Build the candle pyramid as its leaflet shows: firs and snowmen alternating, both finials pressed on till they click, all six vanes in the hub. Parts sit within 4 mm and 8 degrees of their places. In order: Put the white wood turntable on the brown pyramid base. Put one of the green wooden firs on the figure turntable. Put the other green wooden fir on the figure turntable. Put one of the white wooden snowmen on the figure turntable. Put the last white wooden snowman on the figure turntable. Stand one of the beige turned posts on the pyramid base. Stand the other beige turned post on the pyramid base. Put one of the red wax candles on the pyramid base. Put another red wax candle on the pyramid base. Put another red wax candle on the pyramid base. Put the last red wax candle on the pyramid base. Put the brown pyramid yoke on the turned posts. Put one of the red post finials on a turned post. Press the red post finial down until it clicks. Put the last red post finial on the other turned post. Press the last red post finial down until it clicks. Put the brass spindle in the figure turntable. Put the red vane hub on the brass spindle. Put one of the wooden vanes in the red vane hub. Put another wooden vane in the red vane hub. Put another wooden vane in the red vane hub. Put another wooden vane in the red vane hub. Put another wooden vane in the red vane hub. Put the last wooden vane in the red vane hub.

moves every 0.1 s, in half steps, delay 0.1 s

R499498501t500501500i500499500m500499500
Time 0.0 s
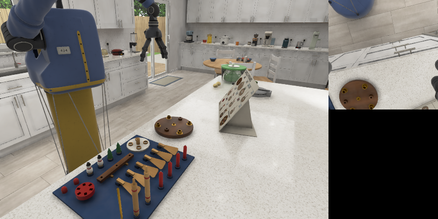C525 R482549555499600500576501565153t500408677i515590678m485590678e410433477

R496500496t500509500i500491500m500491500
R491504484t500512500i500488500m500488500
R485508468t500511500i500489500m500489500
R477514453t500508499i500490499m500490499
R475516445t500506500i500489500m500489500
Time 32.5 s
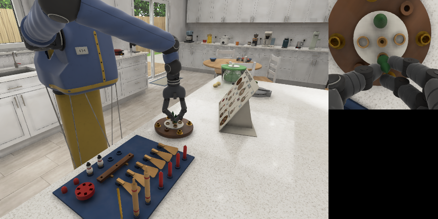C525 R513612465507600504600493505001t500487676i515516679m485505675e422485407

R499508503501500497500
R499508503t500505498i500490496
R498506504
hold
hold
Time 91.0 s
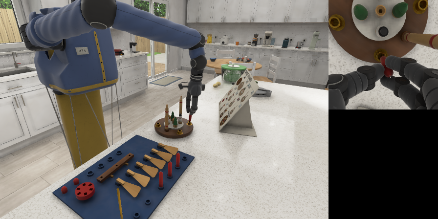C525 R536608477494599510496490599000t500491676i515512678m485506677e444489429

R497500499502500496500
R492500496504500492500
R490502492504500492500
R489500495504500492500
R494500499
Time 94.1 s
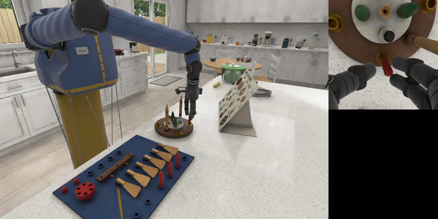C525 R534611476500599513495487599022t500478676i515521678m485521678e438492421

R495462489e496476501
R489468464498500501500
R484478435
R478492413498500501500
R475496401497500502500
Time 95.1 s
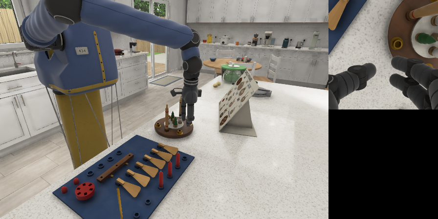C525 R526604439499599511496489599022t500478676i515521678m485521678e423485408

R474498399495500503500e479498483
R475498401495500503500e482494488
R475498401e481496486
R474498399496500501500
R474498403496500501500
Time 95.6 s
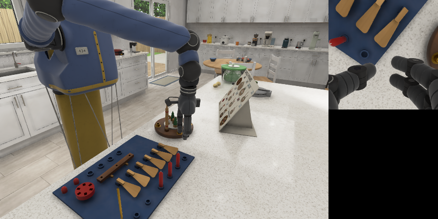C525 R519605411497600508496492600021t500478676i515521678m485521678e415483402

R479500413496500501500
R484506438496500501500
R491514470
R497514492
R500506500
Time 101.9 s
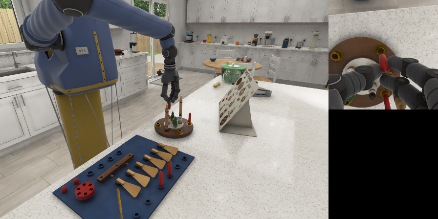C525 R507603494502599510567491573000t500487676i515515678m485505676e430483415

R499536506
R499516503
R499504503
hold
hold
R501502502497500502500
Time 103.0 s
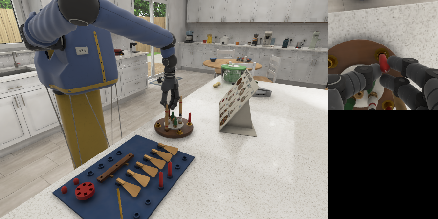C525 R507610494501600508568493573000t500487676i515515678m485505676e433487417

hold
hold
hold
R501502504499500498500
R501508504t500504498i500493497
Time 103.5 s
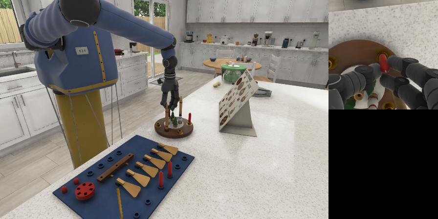C525 R507611494501600508568493573000t500487676i515515678m485505676e433487417

R499512503498500497500t500501499i500498499
R499510503498500497500t500499500i500501500m500501500
R499504503498500497500t500498500i500502500m500503500
R499500503t500497500i500503500m500504500
Rt500496500i500504500m500505500
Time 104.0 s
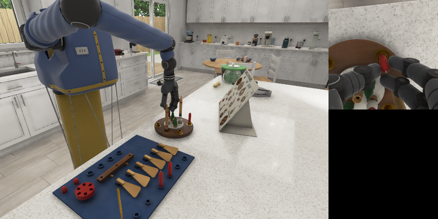C525 R507613494503600507568493573004t500485676i515517678m485507676e433489416

Rt500495500i500505500m500509501
Ri500501500m500509502
Rm500508502
hold
R498500501t500499500
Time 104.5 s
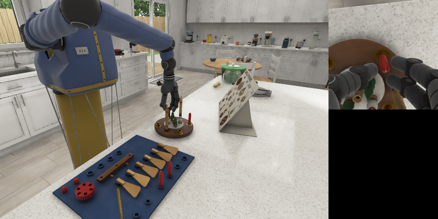C525 R507613494504600507568493573016t500480676i515520678m485517677e433489416

hold
hold
hold
R501486504
R501474504
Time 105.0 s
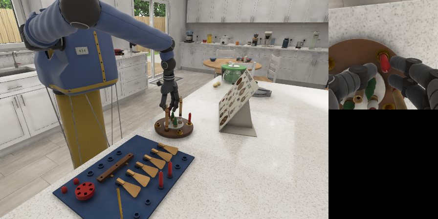C525 R507613494504600507568493573018t500479676i515519678m485519678e433488416

R499462503
R499454503e490468500
R499438498
R499422491
R498412472501504502500
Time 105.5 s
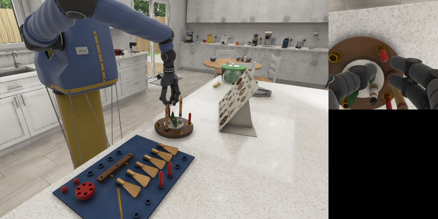C525 R507599493504600506568493573018t500479676i515519678m485519678e429479416

R500410451501508502500t500498500i500502500m500502500e458448481
R500422427498510501500
R497440412498512501500t500499500
R497464400499514503500
R498480392499514503500e449474472
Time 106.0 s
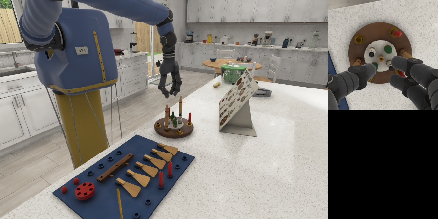C525 R507582473504600506574493567021t500478676i515521678m485520678e416469408

R497492390498514501500e453464481
R499498393498516501500e458480478
R497508393498516501500e463506472
R497516393498514501500e467518469
R497518393498514501500e470522470
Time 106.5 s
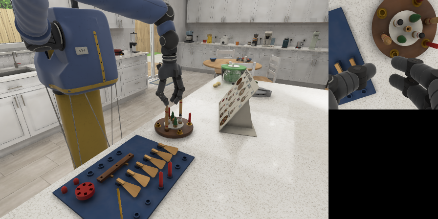C525 R506583444503600506582494556021t500478676i515521678m485520678e405466402

R498518392497514499500e475522474
R498518392497514499500e477522477
R498518395498514501500e482522481
R498518395498516501500e485524481
R496520396497516499500e489524484
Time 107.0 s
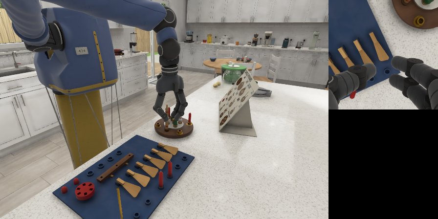C525 R506588415503600505589495545021t500478676i515521678m485520678e399471396

R496520393497514499500e490526485
R496520393498514501500e496530488
R497526397498514501500e503532491
R498536406497514499500
R497552429497510499500e508556487
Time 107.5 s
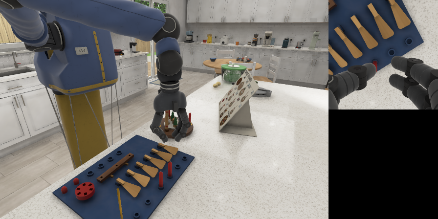C525 R505596387503600505594496533021t500478676i515521678m485520678e397478392

R499560452497506499500
R500554478
R501534494497502499500
R501514504
hold
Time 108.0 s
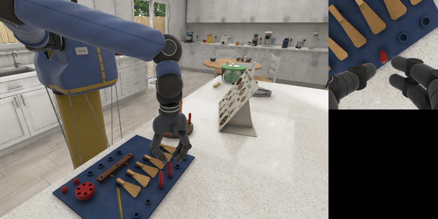C525 R505608380503600504595496530021t500478676i515521678m485520678e398487390

hold
hold
R501504502
R501514502
R499528503
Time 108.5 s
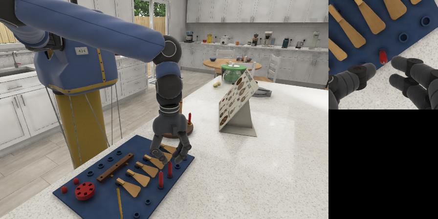C525 R505609380503600504595496530021t500478676i515521678m485520678e398488390

R499534503t500503500i500497500m500497500
R499530503t500502499i500498499m500499500
R501518504t500502500i500497500m500498500
R499508506t500502500
Rt500501501
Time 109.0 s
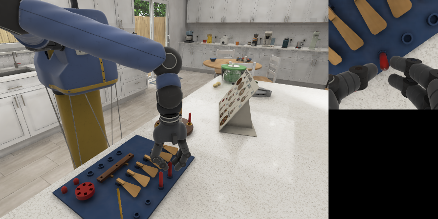C525 R505616380503600504595496530016t500480676i515519678m485519678e399492390

Rt500502500i500498500m500498500
Rt500500501i500499500m500500501
Rt500504500i500496500m500497500
R501500504t500505500i500495500m500496500
R501502504t500506500i500495500m500495500
Rt500502500i500499500m500495500
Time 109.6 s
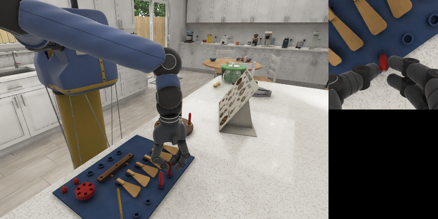C525 R505616380503600504595496530010t500484677i515515678m485516678e399492390

Rt500499499m500495500
Rt500499499m500495500
R499498503m500495500
Rt500503499i500497499m500500499
R499496503t500506498i500495498m500499498
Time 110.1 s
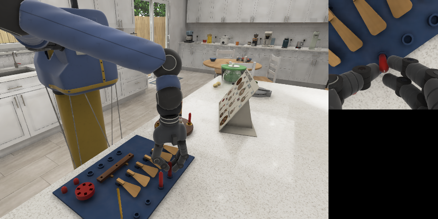C525 R505617380503600504595496530006t500484676i515515679m485508678e399492390

R499486503t500509497i500493497m500497498
R500472507e506488505
R504458519t500506498e506476508
R506450540502500499500i500492497
R513460571
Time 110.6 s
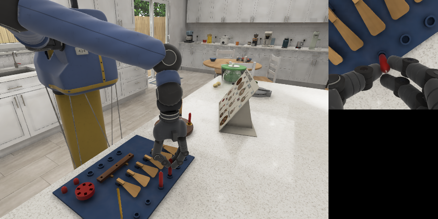C525 R506611383503600504595496530001t500487676i515515678m485506676e399487390

R518478597
R523490611502500499500e527500515
R522492613
R520494613502500499500
R521494614503500498500
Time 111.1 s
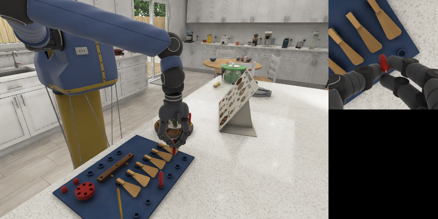C525 R510607408504600505595494530001t500487676i515515678m485505676e403486394

R521494612e536506521
R522492613e539502524
R522492613502500499500e540502526
R521494612503500498500
R518496604
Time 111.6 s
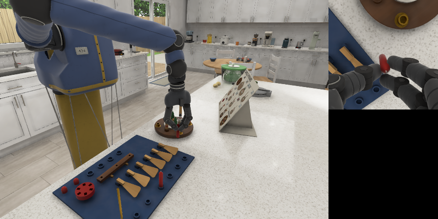C525 R516605436506600506595493530001t500487676i515515678m485505676e413486400

R515498589
R511506558502500499500
R505516528
hold
R501504504
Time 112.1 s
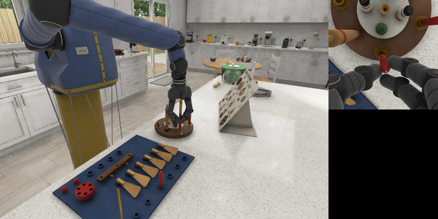C525 R519607452507600507595492529000t500487676i515515678m485505676e418489403

hold
hold
hold
hold
R497502502
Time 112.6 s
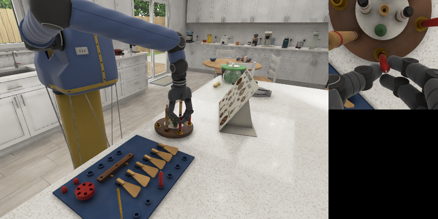C525 R519608452507600507595491530000t500487676i515515678m485505676e419489403

R497506502498500501500
R498508504e509504506
R501508504e509504506
R499506503
R499506503
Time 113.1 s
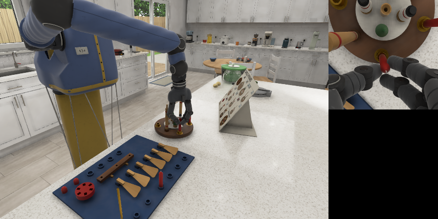C525 R519610452506600507595492530000t500487676i515515678m485505676e419490404

hold
hold
hold
R499502503497500499500
R499508503t500504499i500493498
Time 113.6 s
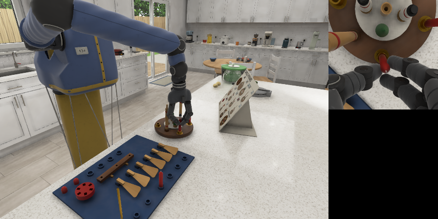C525 R519611452506600506595492530000t500487676i515515678m485505676e420490404

R499510503499500498500t500501500i500498499
R499508503t500499500i500501500m500501500
Rt500498500i500502500m500503500
R498500504t500497500i500503500m500504500
Rt500496499i500504499m500505500
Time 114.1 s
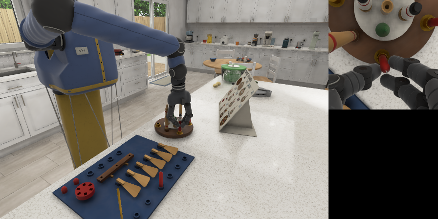C525 R519613452507600506595491530005t500485676i515517679m485507676e420491403

R499498503t500495500m500509501
Ri500501500m500509502
R499496503t500497501m500508502
R499488503
R499476503
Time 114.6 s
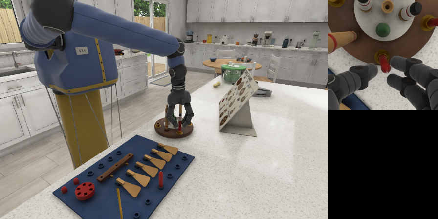C525 R519613452507600506595491530017t500480676i515520678m485518678e419491403

R499464503
R499460498500498500500t500498500i500501500m500503500
R493464476498490501500e485474496
R487474446498480501500m500502500e475474488
R479484417498470501500e462482477
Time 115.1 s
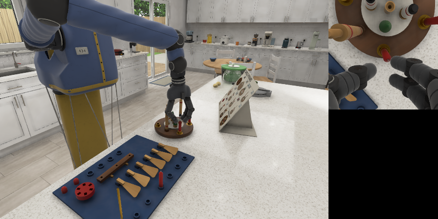C525 R517605447507600506593492536021t500478677i515520678m485521678e415485402

R475494401498464501500e461488476
R474500396499462503500e462490477
R474498396498462501500e469488483
R474498399498462501500e473490485
R473496397498462501500e478490489
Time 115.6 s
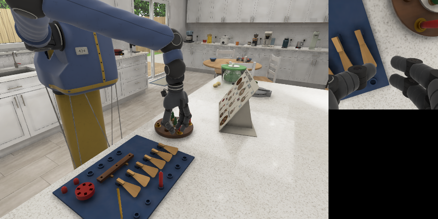C525 R511605419504600507575492565021t500478677i515521678m485521678e405481396

R476496398498462501500e483490493
R474498396497462502500e488490496
R473498397496462501500e491492497
R473498397497462499500e493494497
R474496396497462499500e495510493
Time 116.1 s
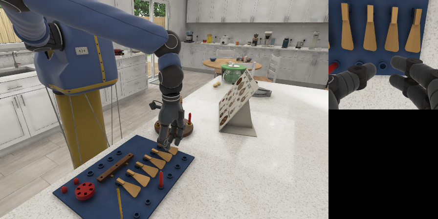C525 R504605392500600508549493587021t500478677i515521678m485521678e400477394

R475496398496462501500e499522491
R475500408497466502500
R478502423497470502500e506520498
R487510453497480499500e508532494
R494516480497492499500e504536492
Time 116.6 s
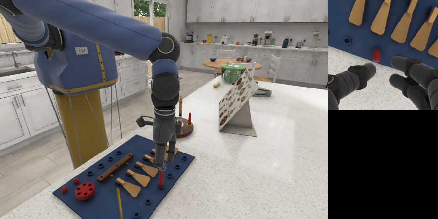C525 R499606369498600507522494597021t500478677i515521678m485521678e399481392

R498512497
hold
hold
hold
hold
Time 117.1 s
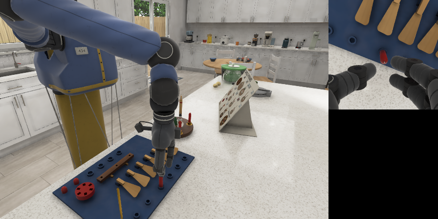C525 R498608369498600506522495597021t500478677i515521678m485521678e398483391

hold
R501504504
R501514504501498502500
R501526504
R501534504t500503500i500497500m500497500
R499530503t500503499i500497499m500498500
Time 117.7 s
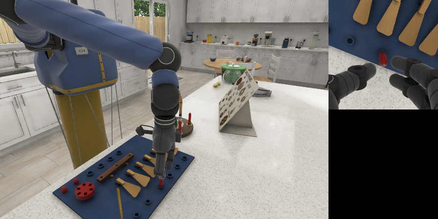C525 R499613369497600506521494598020t500478677i515520678m485520678e400487392

R499520503t500503500i500498500m500497500
Rt500502499i500498499
R498500504t500499500i500500501m500501500
Rt500500501i500499500m500500501
Rt500500501i500500501m500500501
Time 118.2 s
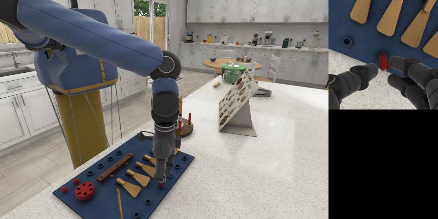C525 R499616369498600506521494598016t500480677i515518678m485519678e401489391

Rt500503501i500495500m500496500
R499500503t500505500i500494500m500494500
R498502504t500506500i500494500m500494500
Rt500506500i500494500m500494500
Rt500500499i500499499m500494499
Rt500502499i500496498m500498499
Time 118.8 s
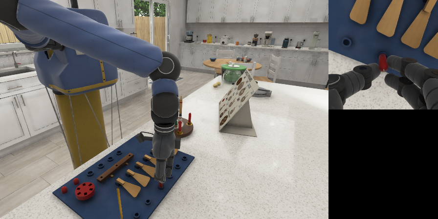C525 R499617369498600506521494598005t500485678i515514680m485512679e400489391

Rt500505497i500494497m500498498
Rt500509497i500492497m500497498
Rt500510496i500491497m500496498
R499486503t500509497
R501470504
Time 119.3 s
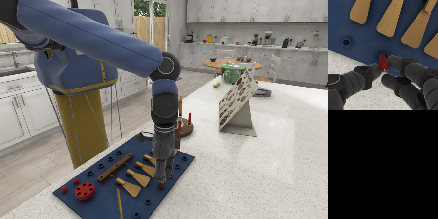C525 R498617369497600506521494598001t500487676i515514679m485507676e400489391

R500448507t500507497i500490496
R499430516
R498412533
R496406554e491446511
R496414576e491448511
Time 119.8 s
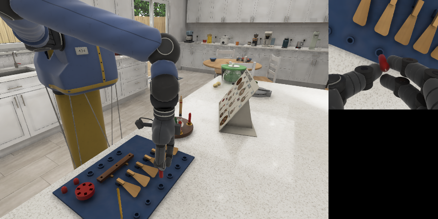C525 R498601373498600506521495598000t500487676i515514679m485506676e396477392

R495428591501500502500e492458510
R495444601504500502500e493470507
R496454607
R495466613
R495474615
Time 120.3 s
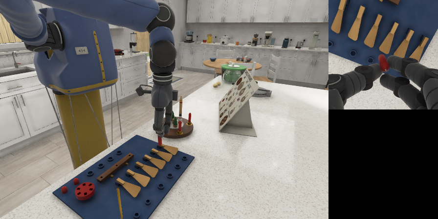C525 R497585397498600506521494598000t500487676i515514679m485506676e392468393

R493480617503500501500
R494480618e510494508
R493482617506500501500e515492511
R495486615
R495490615
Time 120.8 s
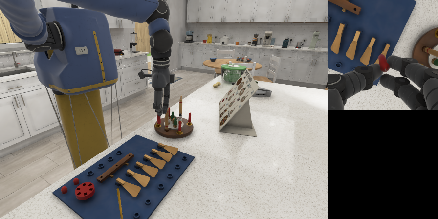C525 R495580426498600508521493597000t500487676i515514679m485506676e394465396

R495496615
R495506613503500501500
R495518608e534516513
R494532604504500502500e539522514
R494544594e540530512
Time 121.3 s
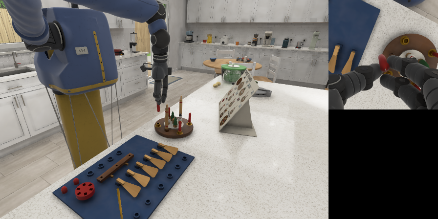C525 R493582455497600509521492597000t500487676i515514679m485506676e403467400

R497560580503500501500
R496574561
R498582540
R500580524e524556496
R499560513e514542495
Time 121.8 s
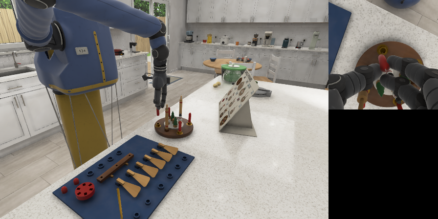C525 R493600471496599510521491597000t500487676i515514679m485506676e413479402

R497538507e505528494
R498518504e501518494
Rt500506498i500489496e499510496
hold
hold
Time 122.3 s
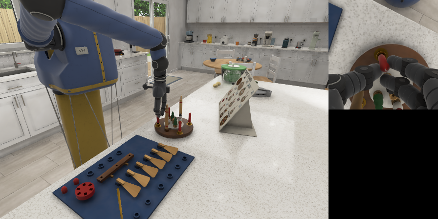C525 R492608471497599510521491597000t500487676i515514679m485506676e414483401

R502500503501502502500
R502502503501502504500
R502502503499500506500
R502502503499500506500
R502500503
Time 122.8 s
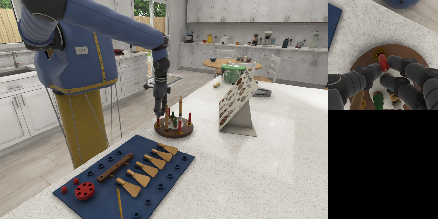C525 R493609471494599511522491597001t500487676i515514679m485506676e416483403

hold
hold
R498500504498498501500
R498504504
R499506503497498499500
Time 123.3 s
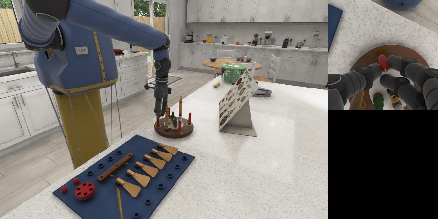C525 R493609472493599510522492597001t500487676i515514679m485506676e417484403

R499506503
R499504503
hold
hold
hold
R499502503
